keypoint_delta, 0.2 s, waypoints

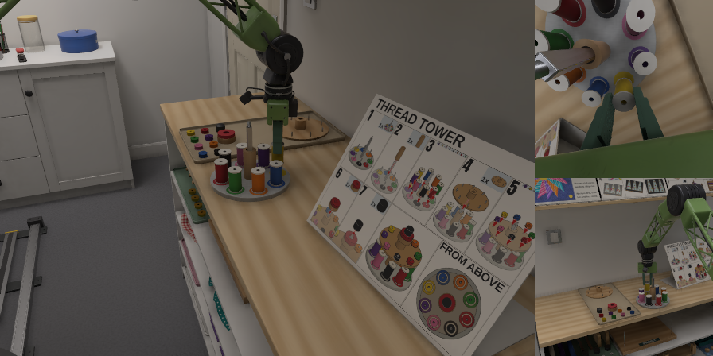R 25 474 1004, 0 100 0, 4 0 100, 30. Base. Camera 1369, 0 48 88, 100 0 0

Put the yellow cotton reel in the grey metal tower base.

R500518500501500530499500470 B500500500
